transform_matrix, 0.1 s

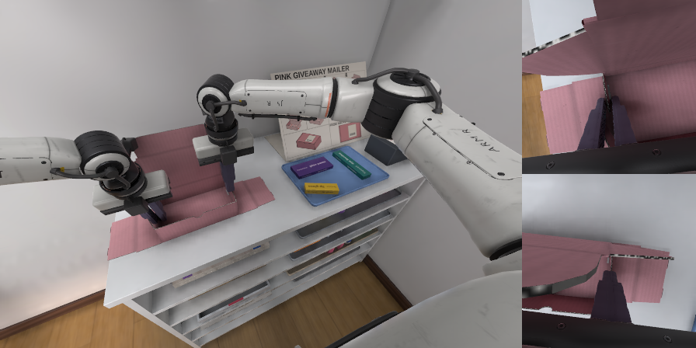R 535 -93 56, 8 0 -100, 1 -100 0, 0. L 533 107 17, 27 0 -96, 1 -100 0, 12. Base. Head -22 42. Camera 146 -31 447, 69 -28 -67, -37 -93 0
right matrix: 0.997 0.015 0.078 0.535 0.015 -1.000 0.001 -0.093 0.078 0.000 -0.997 0.056; gripper: 0.000
left matrix: 0.964 0.008 0.266 0.533 0.007 -1.000 0.003 0.107 0.266 -0.001 -0.964 0.017; gripper: 0.012
base: 0.000 0.000 0.000
head: -0.384 0.734

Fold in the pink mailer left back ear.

right matrix: 0.997 0.015 0.071 0.535 0.015 -1.000 0.001 -0.096 0.071 0.000 -0.997 0.063
left matrix: 0.966 0.009 0.258 0.532 0.008 -1.000 0.004 0.106 0.258 -0.002 -0.966 0.008; gripper: 0.000
